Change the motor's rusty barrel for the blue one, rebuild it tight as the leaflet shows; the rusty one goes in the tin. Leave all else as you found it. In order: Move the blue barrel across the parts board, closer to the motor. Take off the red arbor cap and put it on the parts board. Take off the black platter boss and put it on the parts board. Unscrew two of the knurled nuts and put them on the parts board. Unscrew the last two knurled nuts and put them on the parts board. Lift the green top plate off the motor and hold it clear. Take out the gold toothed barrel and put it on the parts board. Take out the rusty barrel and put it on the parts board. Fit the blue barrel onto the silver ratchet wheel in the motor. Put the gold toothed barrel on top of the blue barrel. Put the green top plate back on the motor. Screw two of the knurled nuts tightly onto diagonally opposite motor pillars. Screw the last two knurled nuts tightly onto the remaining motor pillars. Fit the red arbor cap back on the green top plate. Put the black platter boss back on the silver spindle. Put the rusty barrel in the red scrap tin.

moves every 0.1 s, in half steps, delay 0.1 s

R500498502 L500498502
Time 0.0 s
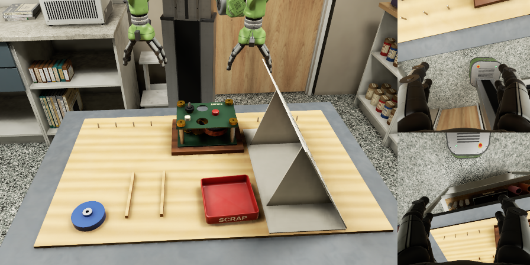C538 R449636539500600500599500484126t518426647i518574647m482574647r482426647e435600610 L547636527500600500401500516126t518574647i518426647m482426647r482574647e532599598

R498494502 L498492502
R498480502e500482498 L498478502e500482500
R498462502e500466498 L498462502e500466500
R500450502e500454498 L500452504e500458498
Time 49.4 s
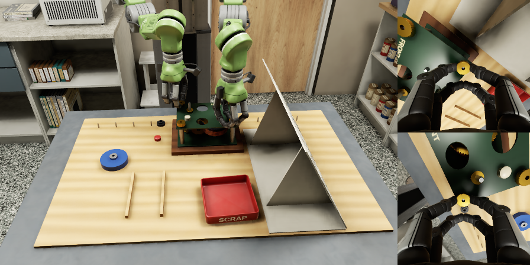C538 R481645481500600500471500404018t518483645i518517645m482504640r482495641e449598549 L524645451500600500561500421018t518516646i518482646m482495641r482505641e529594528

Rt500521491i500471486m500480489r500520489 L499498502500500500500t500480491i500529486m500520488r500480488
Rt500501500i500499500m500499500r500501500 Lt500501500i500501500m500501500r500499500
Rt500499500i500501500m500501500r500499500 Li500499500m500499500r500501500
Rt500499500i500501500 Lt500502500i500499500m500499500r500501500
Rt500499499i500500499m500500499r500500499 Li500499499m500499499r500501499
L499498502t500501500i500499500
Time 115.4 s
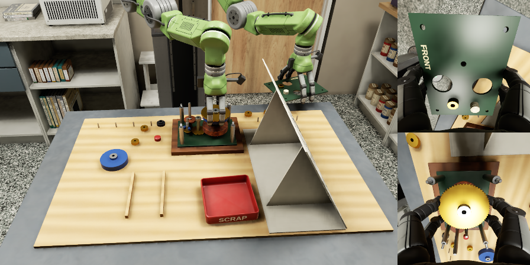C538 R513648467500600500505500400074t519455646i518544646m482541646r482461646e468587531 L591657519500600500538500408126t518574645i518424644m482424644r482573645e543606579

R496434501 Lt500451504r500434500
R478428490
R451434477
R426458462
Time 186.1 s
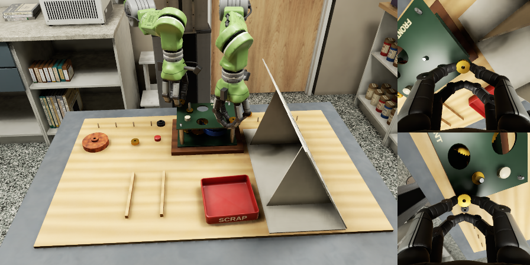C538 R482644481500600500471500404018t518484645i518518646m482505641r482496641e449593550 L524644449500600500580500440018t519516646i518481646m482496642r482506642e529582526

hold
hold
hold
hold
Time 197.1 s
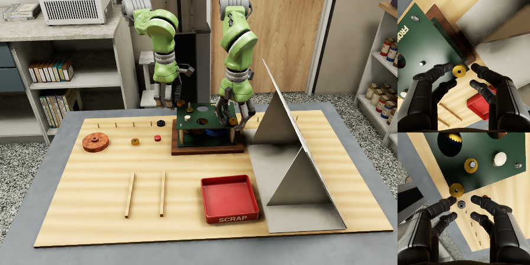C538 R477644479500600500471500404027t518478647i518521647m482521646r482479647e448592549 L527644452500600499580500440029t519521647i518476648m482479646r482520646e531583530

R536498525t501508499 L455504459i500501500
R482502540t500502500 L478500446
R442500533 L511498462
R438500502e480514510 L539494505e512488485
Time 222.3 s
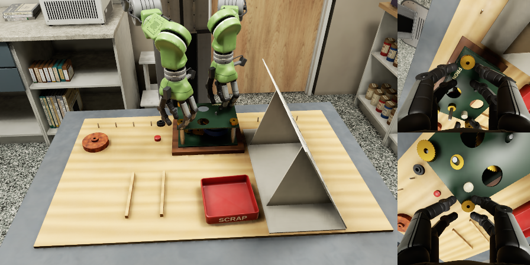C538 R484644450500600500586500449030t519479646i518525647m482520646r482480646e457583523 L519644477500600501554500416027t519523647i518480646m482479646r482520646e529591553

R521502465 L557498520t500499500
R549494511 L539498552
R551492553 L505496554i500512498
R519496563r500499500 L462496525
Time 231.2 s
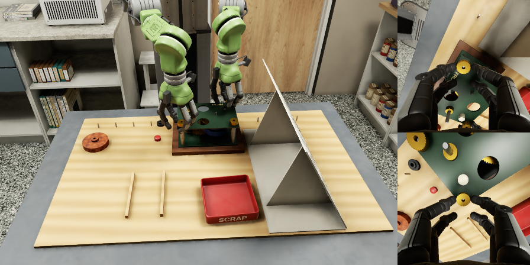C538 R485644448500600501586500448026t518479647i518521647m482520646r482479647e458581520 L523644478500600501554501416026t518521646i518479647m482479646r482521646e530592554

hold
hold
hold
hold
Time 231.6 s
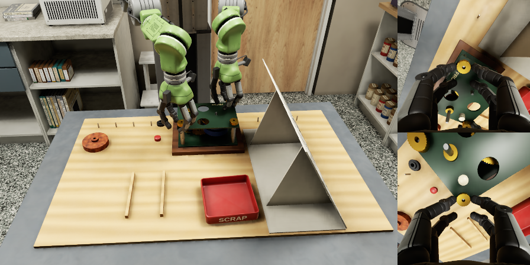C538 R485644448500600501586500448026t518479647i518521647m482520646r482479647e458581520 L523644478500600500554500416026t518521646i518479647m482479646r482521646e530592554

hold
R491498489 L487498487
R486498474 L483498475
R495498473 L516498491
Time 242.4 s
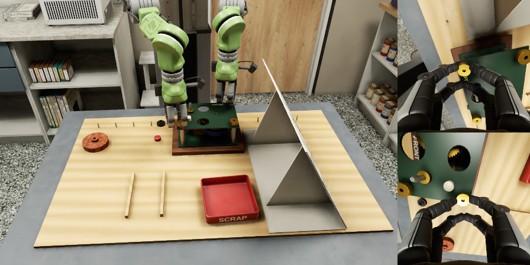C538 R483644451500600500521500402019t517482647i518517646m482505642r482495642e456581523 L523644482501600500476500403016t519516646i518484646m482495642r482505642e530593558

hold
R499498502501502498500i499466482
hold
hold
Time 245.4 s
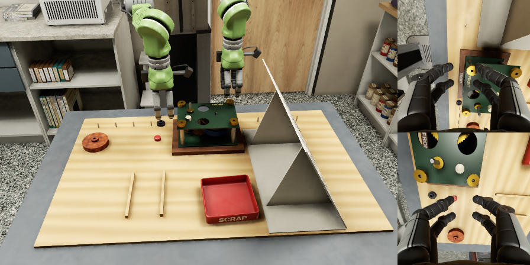C538 R472637456501600499515499401034t518475647i518525647m482525647r482475646e450582531 L528637487500600499519499402040t519528646i518472647m482472646r482528647e532591563

R458578524500502500500e485520518 L562518534502396501500e514518526
R476582515e492506510 L574530532502400501500e515520524
R487566508 L582544526501406498500
R491548508 L583550524501418498500
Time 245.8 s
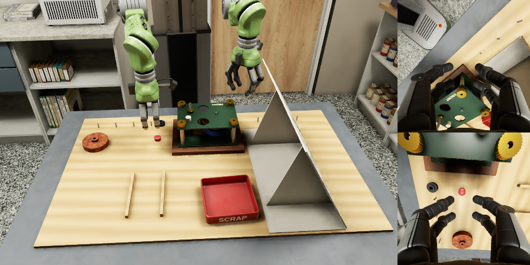C538 R462652462501600500514500401034t518475647i518525647m482525647r482475646e445585537 L541640494499600499581500442040t519528646i518472647m482472646r482528647e535595569

R494522504 L571542520500434500500
L549530517500454500500
L524514510501476498500
L507504504
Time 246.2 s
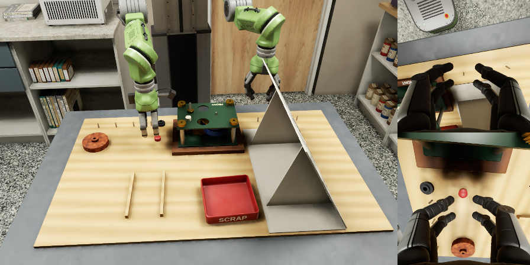C538 R461659462501600500514500401034t518475647i518525647m482525647r482475646e444588538 L555650498499600500599501488040t519528646i518472647m482472646r482528647e538598572

hold
hold
hold
hold
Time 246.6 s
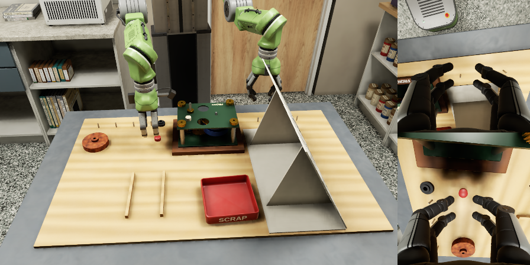C538 R461659462501600500514500401034t518475647i518525647m482525647r482475646e444588538 L556650498500600500600500491040t519528646i518472647m482472646r482528647e538598572

R501522503t500501500i500499500m500499500
R501544503t500503499i500496499m500496499r500503499
R499546504t500509497i500487496m500487496r500512497
R499530502t500502499i500497499m500496499r500503499
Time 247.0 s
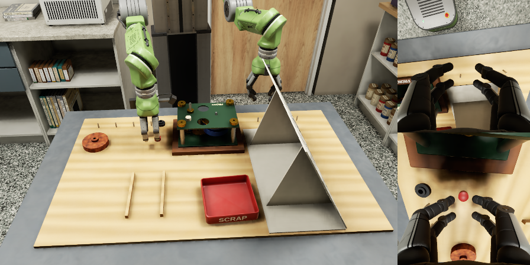C538 R461665463500600500514500401030t518477646i518523646m482523646r482477646e445589537 L556650498500600500600500491040t519528646i518472647m482472646r482528647e538598573

R499516502t500498501i500503501m500503501r500498501
R499504502
hold
hold
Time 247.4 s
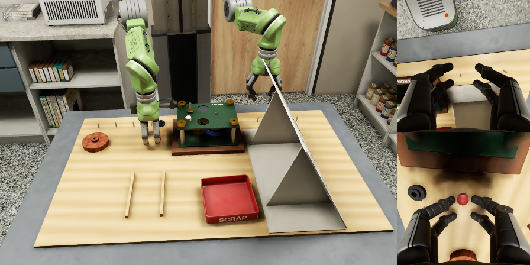C538 R461668463501600500514500401029t518477646i518522646m482522646r482478646e445591537 L556650498500600500600500491040t519528646i518472647m482472646r482528647e538598573

hold
Rt500503500i500498500m500498500r500502500
Rt500505500i500495500m500495500r500507500
Rr500509500
Rt500505500i500495500m500495500r500504500
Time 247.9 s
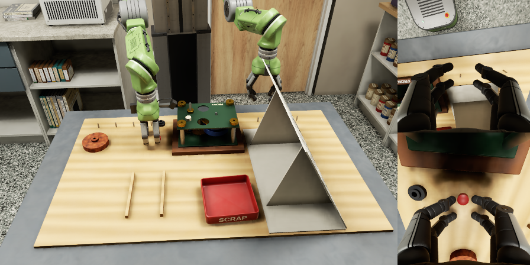C538 R461668462501600500514500401026t518479646i518522646m482522646r482479646e445591537 L556650498500600500600500491040t519528646i518472647m482472646r482528647e538598572

Rt500505500i500495500m500495500r500504500
Ri500495500m500495500
Rt500505498i500492497m500493498r500507498
Rt500513493i500479490m500482491r500519491
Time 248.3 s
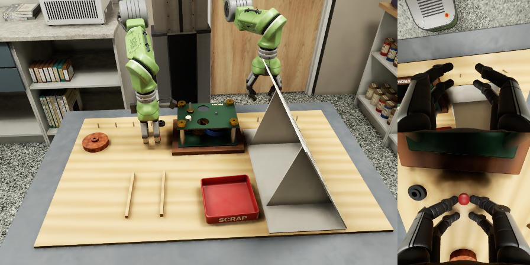C538 R461668463501600500514499401019t518483647i518518647m482516647r482485646e445591537 L556650498500600500600500491040t519528646i518472647m482472646r482528647e538598572

Rt500522489i500467482m500472484r500529484
Rt500524488i500466482m500474485r500526485
R499496502t500517492i500475488m500486493r500514493
R499488502t500510496i500485494m500496498r500504498
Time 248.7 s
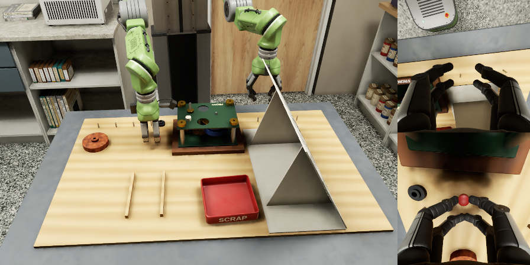C538 R461668463501600500514500401015t518485646i518516646m482506642r482496642e445591537 L556650498500600500600500491040t519528646i518472647m482472646r482528647e538598572

R499480502i500486495m500497499r500503499
R501466503t500510496
R502452501
R508430503
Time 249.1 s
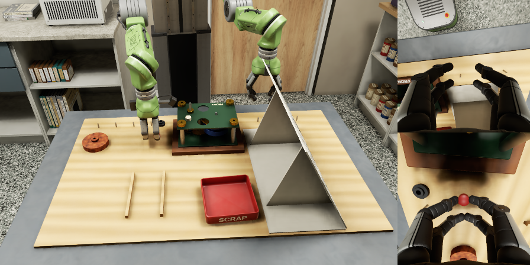C538 R461664463501600500514499401017t518484646i518517646m482507643r482495642e445590538 L556650498500600500600500491040t519528646i518472647m482472646r482528647e538598572

R514412503i500485494m500495498r500505498e504474499
R520400505t500512495i500481492m500492496r500508496e508478496
R528398503t500515493i500478490m500488494r500511494e511474491
R553416506502502501500t500517492i500475488m500485492r500514492e522476484
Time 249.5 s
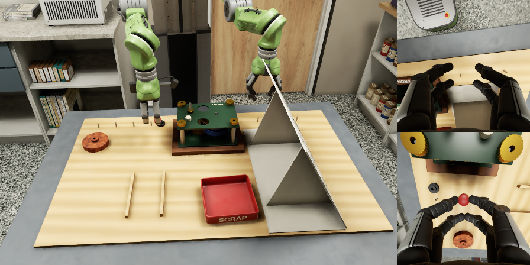C538 R464647463501600499514499401017t518484646i518517646m482507643r482495642e445585539 L556650498500600500600500491040t519528646i518472647m482472646r482528647e538598572

R578442508t500520491i500472486m500483491r500517491e534480480
R599470508502504501500t500521490i500469484m500480489r500520489e543484481
R607486509t500520490i500471485m500482490r500518490e547484480
R609494510501504498500t500513495i500479492m500491496r500509496e550484479
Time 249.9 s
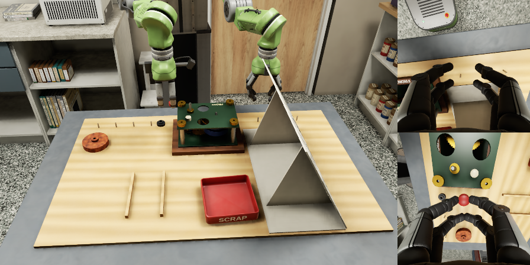C538 R479634464500600500512500401016t518485646i518516646m482506642r482496642e452580536 L556650498500600500600500491040t519528646i518472647m482472646r482528647e538598572

R607496509t500514494i500478490m500490495r500510495e551486480
R599500508499504497500t500517493i500475488m500486493r500513493
R588506509t500519491i500472486m500483491r500517490
R557520507t500521489i500469483m500480488r500519488
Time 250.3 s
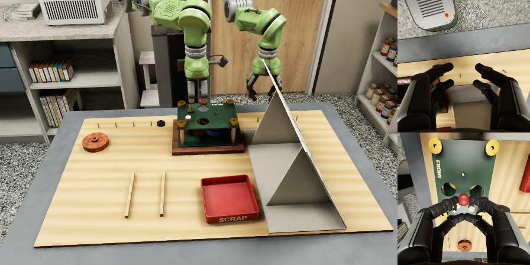C538 R502634465500600500509500400016t518485646i518516646m482507642r482496642e462577532 L557650498500600500600500491040t519528646i518472647m482472646r482528647e538598572

R524532504t500522488i500467482m500479487r500521487
R506524502t500522489
Rt500519491i500471485m500482490r500517490
Rt500513495i500479491m500491496r500509496e503516497
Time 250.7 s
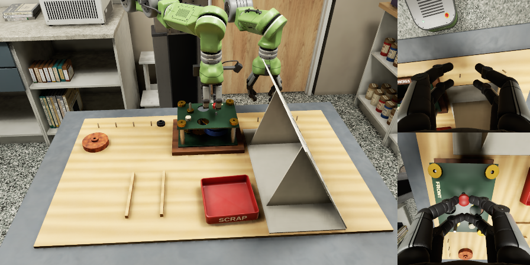C538 R510639466500600500509500400015t518485645i518516646m482506642r482496642e467578530 L557650498500600500600500491040t519528646i518472647m482472646r482528647e538598573

R497500503500500500500t500509497i500485495m500496499r500503499
R497500503
Rr500504498
Ri500485494
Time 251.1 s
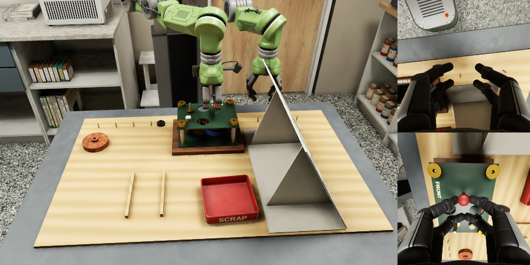C538 R510639466500600500509500400017t518484646i518517646m482507643r482495643e467579531 L557650498500600500600500491040t519528646i518472647m482472646r482528647e538598572

hold
R497500501
R499510504
R501518504
R501518504
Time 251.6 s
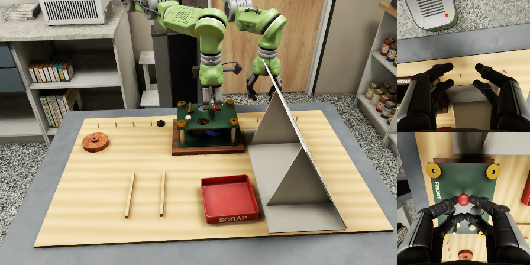C538 R510640466501600500509500400017t518484646i518517646m482507643r482495643e467580531 L557650498500600500600500491040t519528646i518472647m482472646r482528647e538598572

R499512502
R499510502
R499508502
hold
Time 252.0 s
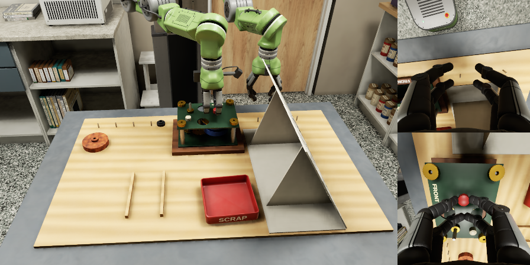C538 R511643466500600500509500400017t518484646i518516646m482507643r482495643e467581531 L557650498500600500600500491040t519528646i518472647m482472646r482528647e538598572

hold
hold
R497500501
hold
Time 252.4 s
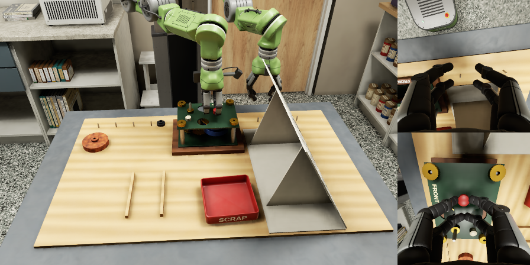C538 R511644466501600500509500400017t518484646i518516646m482507643r482495643e467581531 L556650498500600500600500491040t519528646i518472647m482472646r482528647e538598572

hold
hold
Rt500505498i500493498m500498499r500502499
Rt500499500i500499500m500499500r500501500
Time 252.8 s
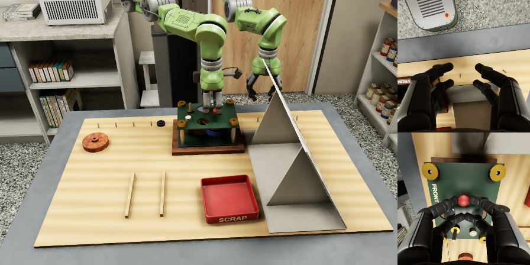C538 R510644466501600500509500400017t518484646i518516646m482507643r482495643e467581531 L557650498500600500600500491040t519528646i518472647m482472646r482528647e538598572

Ri500501500m500501500r500499500
Rt500499500i500502500m500502500r500498500
Rt500498500i500502500m500502500r500498500
Rt500497500i500503500m500503500r500497500
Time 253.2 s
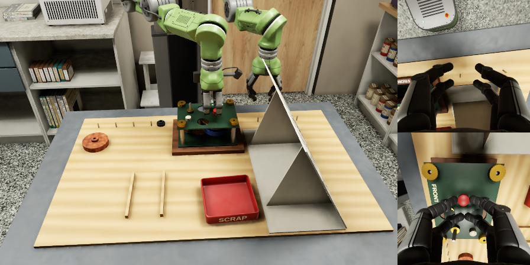C538 R511644466501600500509500400021t518482647i518519646m482509643r482493643e467581531 L557650498500600500600500491040t519528646i518472647m482472646r482528647e538598572

Rt500496500i500503500m500504500r500496500
Rt500498500i500502500m500508502r500491502
Rm500509503r500490503
Rm500508503r500490503
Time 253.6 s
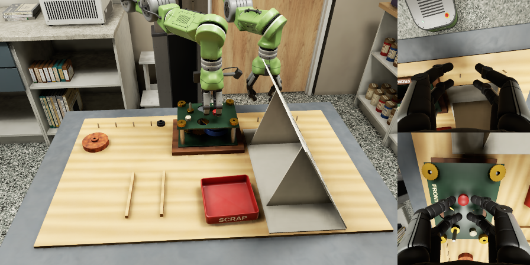C538 R511644466501600500509500400027t518478647i518521646m482514644r482487644e467581531 L557650498500600500600500491040t519528646i518472647m482472646r482528647e538598572

R497496503i500501500
R497490503m500503501r500496501e501504498 Le501498498
R497484501m500502500e501500496
R496480501e501492496
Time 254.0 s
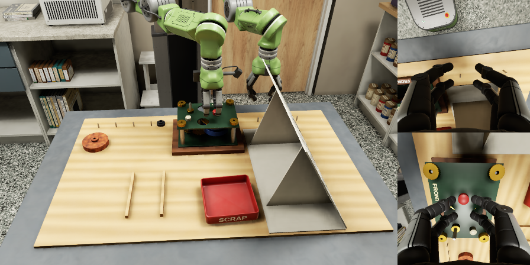C538 R510643466501600500509500400028t518478647i518522647m482521647r482479646e467582531 L557650498500600500600500491040t519528646i518472647m482472646r482528647e538598572

R496482501e501490496
Re501496496
hold
hold
hold
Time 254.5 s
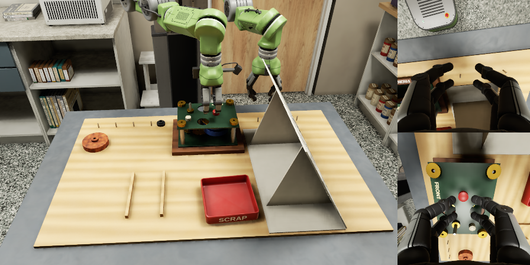C538 R510640466500600500509500400028t518478647i518522647m482522646r482479647e467581531 L557650498500600500600500491040t519528646i518472647m482472646r482528647e538598573

hold
Rt500505500i500495500m500495500r500505500
hold
Rt500505500i500495500r500505500
Rt500505500i500495500m500495500r500505500
Rt500505500i500495500m500495500r500505500
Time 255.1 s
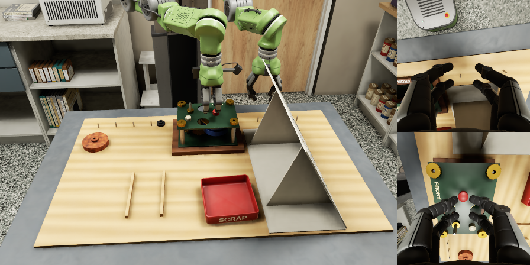C538 R510640466500600500509500400019t518483647i518518647m482517646r482483647e467581531 L557650498500600500600500491040t519528646i518472647m482472646r482528647e538598573

Rt500505500i500495500r500505500
Rt500505500i500495500m500495500r500505500
Rt500505500i500495500m500495500r500505500
Rt500505500i500495500m500495500r500505500
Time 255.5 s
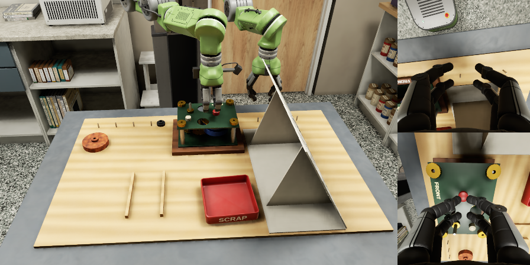C538 R510640466500600500509500400007t518489647i518512647m482513646r482488647e467581531 L557650498500600500600500491040t519528646i518472647m482472646r482528647e538598573

Rt500505500i500495500m500495500r500505500
R497500503i500495500m500495500r500505500
R497504503t500504498i500493497m500494497r500506497
R497506501499500502500t500517491i500475486m500476487r500524486
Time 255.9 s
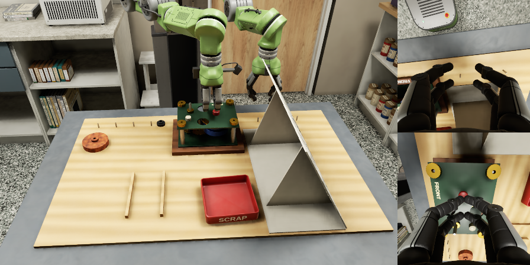C538 R510640466501600500509500400000t518494647i518508647m482507647r482493647e467581531 L557650498500600500600500491040t519528646i518472647m482472646r482528647e538598573

Rt500513494i500482491m500483491r500517491
R499500502500500500500t500505499i500493498m500494498r500506498
Rt500503499i500495499m500496499r500504499
Rt500509495i500486493m500487494r500514494
